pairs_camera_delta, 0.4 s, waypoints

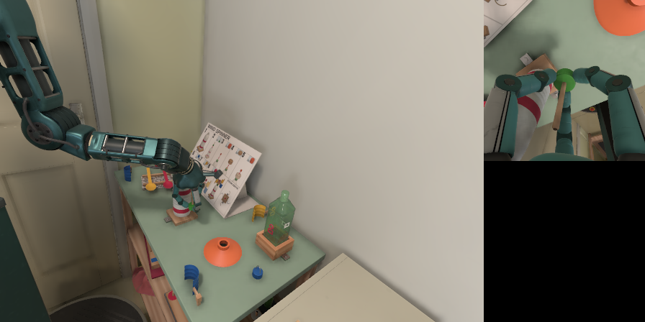R -165 142 777, -2 84 54, -46 47 -75, 24, tips 0 -21 152, 18 11 152, -17 10 152. Base. Camera 587, 11 -90 -43

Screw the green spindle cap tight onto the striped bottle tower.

position x=+2 y=-75 z=-31 rotation rx=+1.1 ry=+5.9 rz=-14.4 grip=-16 thumb thumb_x=+0 thumb_y=+15 thumb_z=-7 index index_x=-18 index_y=-13 index_z=-10 middle middle_x=+16 middle_y=-10 middle_z=-9 | base forward=+0 left=+0 turn_left=+0.0
